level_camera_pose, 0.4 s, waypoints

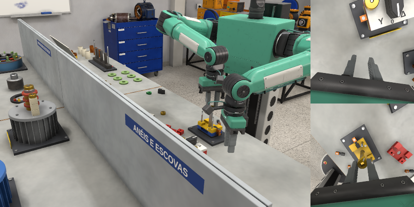R 235 486 1083, 0 100 0, -98 0 -20, 23. L 250 518 828, 0 100 -1, -6 1 100, 31. Base. Camera 622, 0 40 91, 100 -1 0
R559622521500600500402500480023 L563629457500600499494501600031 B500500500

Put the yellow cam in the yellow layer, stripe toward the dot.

R559628521500600500402500480000 L563630457
